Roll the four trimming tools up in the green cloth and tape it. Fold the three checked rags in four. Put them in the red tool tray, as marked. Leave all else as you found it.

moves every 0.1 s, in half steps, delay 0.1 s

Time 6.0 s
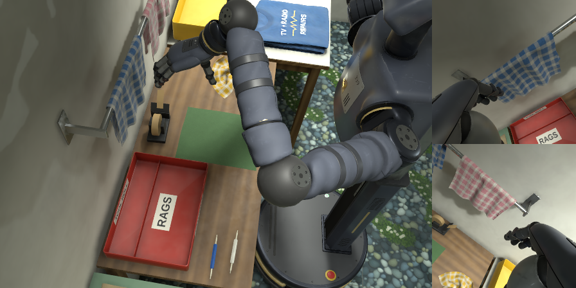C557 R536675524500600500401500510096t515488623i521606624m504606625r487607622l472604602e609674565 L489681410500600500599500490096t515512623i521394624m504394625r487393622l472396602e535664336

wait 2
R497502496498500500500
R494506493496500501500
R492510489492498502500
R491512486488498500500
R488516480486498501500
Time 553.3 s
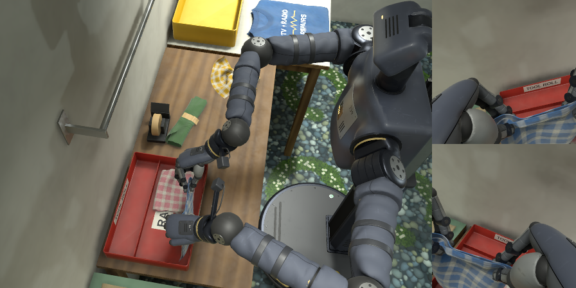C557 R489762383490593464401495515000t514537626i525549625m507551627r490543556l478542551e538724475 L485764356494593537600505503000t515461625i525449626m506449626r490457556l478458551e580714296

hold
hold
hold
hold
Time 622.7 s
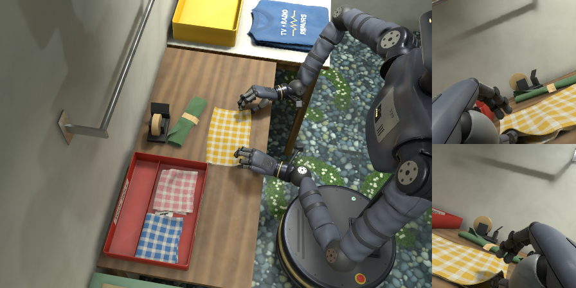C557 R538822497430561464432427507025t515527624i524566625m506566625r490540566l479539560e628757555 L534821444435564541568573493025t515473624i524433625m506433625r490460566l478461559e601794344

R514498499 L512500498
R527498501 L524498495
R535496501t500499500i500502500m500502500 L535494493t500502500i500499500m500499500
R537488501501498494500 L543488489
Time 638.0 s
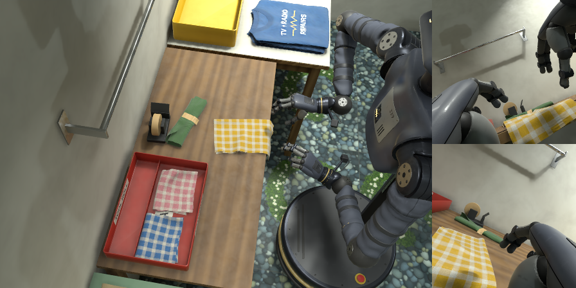C557 R572815484431572492429434522065t514507624i524587625m507587625r490540566l479539560e632762554 L577828451422538550541591494071t515496624i524410625m506410625r490460566l478461559e620803351

R538516506502482528500t501499500i500501500m500501500e513502502 L497512507500500502500t500501500i500499500m500499500
R534520505501482526500t501497500i500503500m500503500 L497512507500500502500t500502500i499498500m500498500
R529522504499484527500t500499500i500501500m500501500 L497512507500500502500t500501500m500499500
R523526503501484526500t500497500i500503500m500503500 L497512505500500502500t500502500m500499500
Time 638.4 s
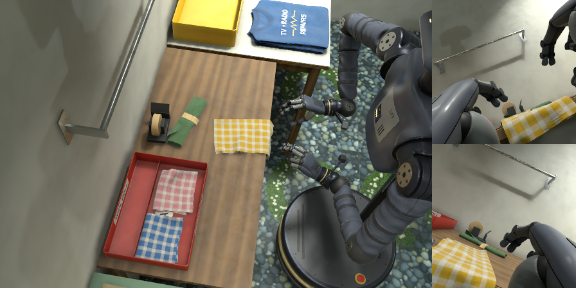C557 R580818485418555482443419512070t515505624i524589625m507589625r490540566l479539560e636763554 L577831453422536550539592494075t515498624i523408625m506408625r490460566l478461559e620803354

R515530501502484528500t500499500i500501500m500501500 L497512505500500502500i500499500m500499500
R502544500503490524500t500497500i500503500m500503500 L497514505498500502500
R495558495502496520500t500499500i500500501m500501500 L497512505m500499500
R490554492501500514500t500497500i500503500m500503500 L496508503500500502500
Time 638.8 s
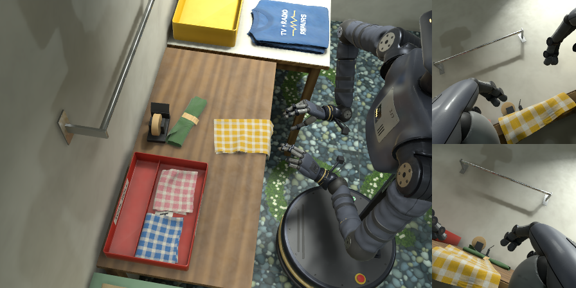C557 R582825485412541476456410507074t515503624i524591625m507591625r490540566l479539560e635769550 L576833454421536550538592494077t515499624i523408625m506408625r490460566l478461559e620804356

R491538494502500510500 L498504500
R495520497 L500502500
hold
hold
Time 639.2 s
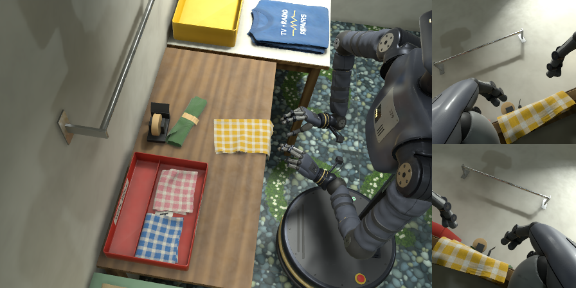C557 R580832484410536476462408506078t515500624i524594625m507593625r490540566l479539560e633777544 L576834454421535550537593494077t515499624i523408625m506407625r490460566l478461559e619804357

L500500500
R496500501 L496500501
R492502502 L493502504
R490502502 L491502506
R490502500500500502500 L491502506
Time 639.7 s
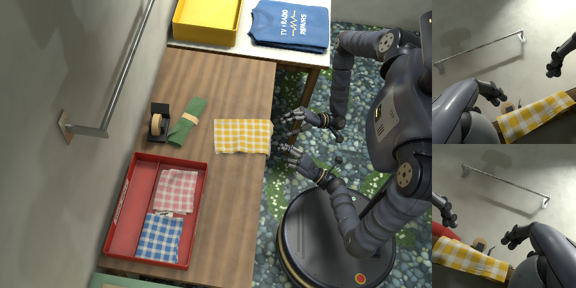C557 R580832484410536476462408506078t515500624i524594625m507593625r490540566l479539560e633777544 L575834455421535550537593494077t515499624i523408625m506407625r490460566l478461559e619804358

R490502500 L489502506
R490502500e489500496 L489502506
R488500500 L491502506
R490500500 L491502504
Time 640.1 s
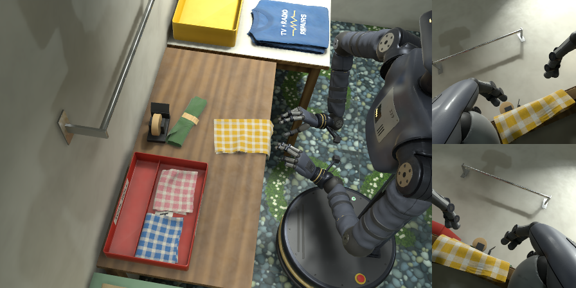C557 R577833484409535476463407506078t515500624i524594625m507593625r490540566l479539560e632777543 L573835456421535550537593494077t515499624i523408625m506407625r490460566l478461559e618804360

R490502500 L489502504
R490502500 L489502504
R488500500 L491502504
R488500500 L491500504
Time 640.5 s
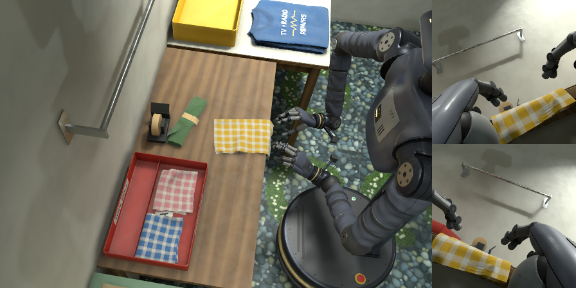C557 R575833484409535476463407506078t515500624i524594625m507593625r490540566l479539560e631777543 L571835457421535550537593494077t515499624i523408625m506407625r490460566l478461559e617804361

R488500502 L489500504
R490500502 L489500504
R490500502500502502500 L489500504
R488500500 L490500502
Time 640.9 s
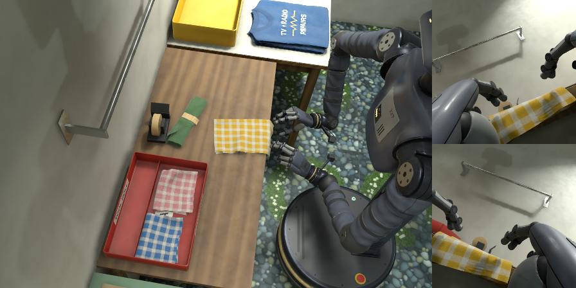C557 R572833485409535476463407506078t515500624i524594625m507593625r490540566l479539560e630777543 L568835458421535550537593494077t515499624i523408625m506407625r490460566l478461559e616803362

R488500500500500500500 L490500502
R488500500 L490500502
R490500502 L488500502
R490500502 L488500502
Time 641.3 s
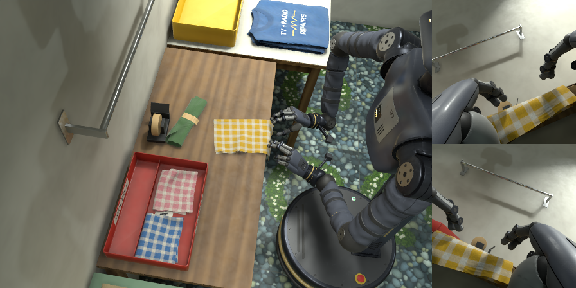C557 R570833485409535477463407506078t515500624i524594625m507593625r490540566l479539560e629777542 L566835459421535550537593494077t515499624i523408625m506407625r490460566l478461559e615803363

R488500500 L488500502
R488500500 L490500500
R488500500 L488500500
R488500502 L488500502
